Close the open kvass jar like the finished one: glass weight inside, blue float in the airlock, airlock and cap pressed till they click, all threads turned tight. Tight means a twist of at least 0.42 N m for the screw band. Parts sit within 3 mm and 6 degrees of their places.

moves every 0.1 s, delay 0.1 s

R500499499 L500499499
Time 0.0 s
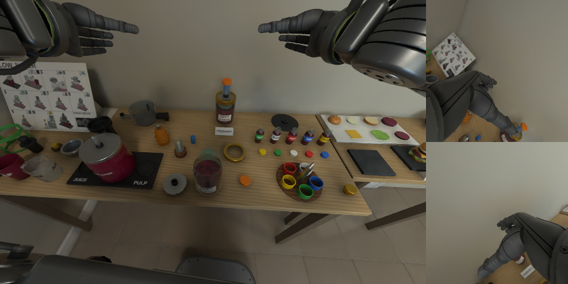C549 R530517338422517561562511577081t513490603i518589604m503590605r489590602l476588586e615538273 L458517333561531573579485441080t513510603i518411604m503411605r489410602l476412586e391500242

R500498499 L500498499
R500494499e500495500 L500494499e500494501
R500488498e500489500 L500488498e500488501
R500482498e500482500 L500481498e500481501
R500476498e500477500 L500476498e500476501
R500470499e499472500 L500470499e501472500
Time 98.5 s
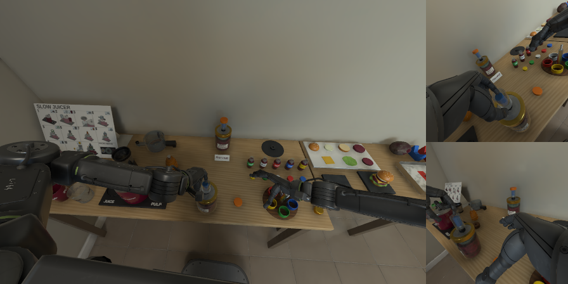C549 R541633309427566484479500598081t513479598i518599600m504600599r489600597l476597579e625562254 L492630310523597492470500405020t512483604i513438606m505463562r492466555l482467550e400572294

L500505499
L501503498
L501502498
L501502497
L501502497
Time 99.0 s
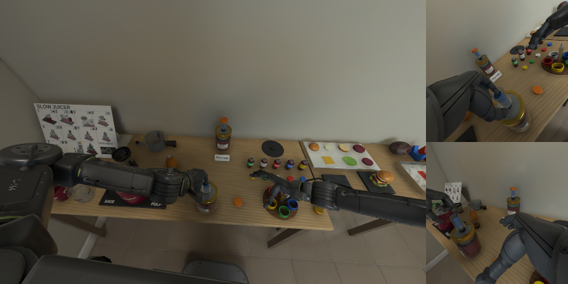C549 R541633309427566484479500598081t513479598i518599600m504600599r489600597l476597579e625562254 L493631310523597493470500405020t512483604i513438605m505463562r492466555l482467550e401573294

L501502496
L502501496
L501500497
L501498497
L500495498e501494503
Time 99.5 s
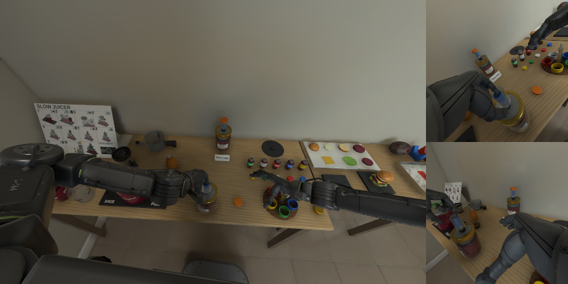C549 R541633309427566484479500598081t513479598i518599600m504600599r489600597l476597579e625562254 L493631310523597493470500405021t512483604i512437606m505463562r492466555l482467550e401573295

L500491498
L500487499
L499486499
L499490499
hold
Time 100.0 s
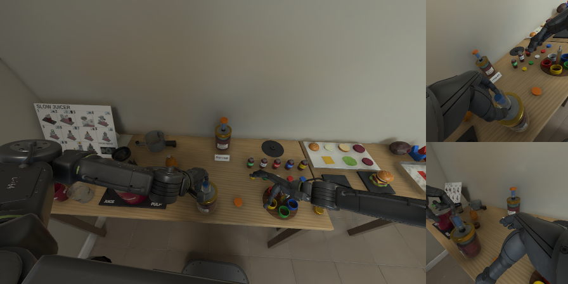C549 R541633309427566484479500598081t513479598i518599600m504600599r489600597l476597579e625562254 L493627309523597492470500405020t512483604i513438606m505463562r492466555l482467550e401570295

L500497499
hold
hold
hold
Ri500503498m500499500
Rt500502502i498500500m499486502r500492502l500499501
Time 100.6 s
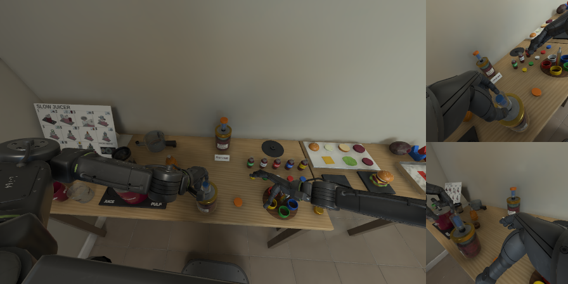C549 R541633309427566484479500598081t512479598i518599600m504598599r489600597l476597579e625562254 L493626309523597492470500405020t512483604i513438606m505463562r492466555l482467550e401570296

Rt500506504i496495502m500455493r500464502l501484509
Rt500509505i496492504m501444474r501439481l504451506
Rt500508503i497492503m502457463r502448463l506439481
Rt500505502m501481475r501472462l504457463
Rm501496490r501493479
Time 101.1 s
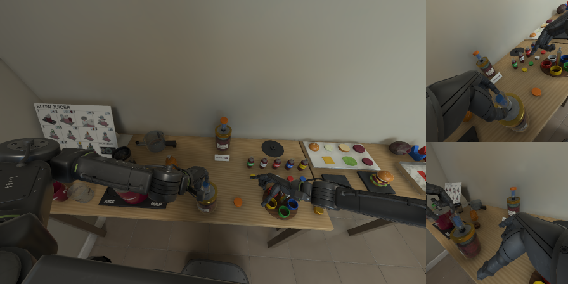C549 R541633309427566484479500598062t512488603i513587604m505538568r491535566l482534566e625562254 L493626309523597492470500405020t512483604i513438606m505463562r492466555l482467550e401570296

Rm500499495l500500487
Rr500500495l501500495
Ri500503499l501500497 Le499506497
Le497518490
Le496531482
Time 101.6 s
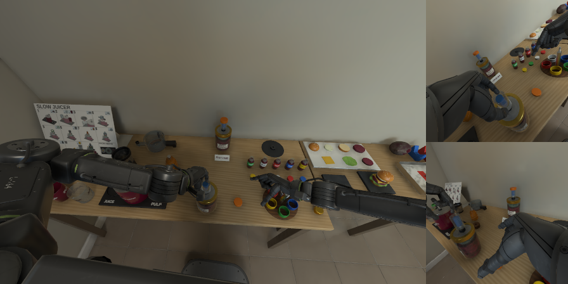C549 R541633309427566484479500598061t512489603i513588604m505537563r491534556l482533550e625562254 L493626309523597492470500405020t512483604i513438606m505463562r492466555l482467550e401572294

Le496538477
Le498541474
Le500541473
Le503541471
Le506541470
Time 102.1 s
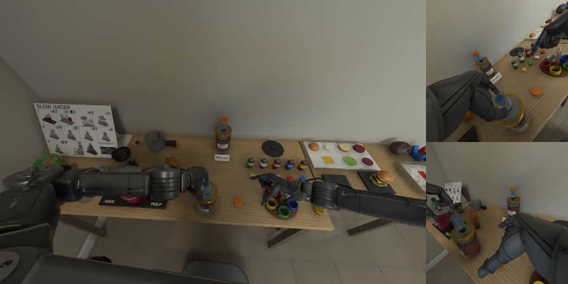C549 R541633309427566484479500598061t512489603i513588604m505537563r491534556l482533550e625562254 L493626309523597492469500405020t512483604i513438606m505463562r492466555l482467550e400588284

Le510542468
R498502499500502500500t500505501i500495501 L498496500e509532475
R497506499501505499500t500511501i500489501 L497486500500500499500e504512490
R497513498501509499500t500508501i500489501 L491480506499500496500e490489500
R497519498500513498500t500506500i500498499 L479481517498500492500e472471496
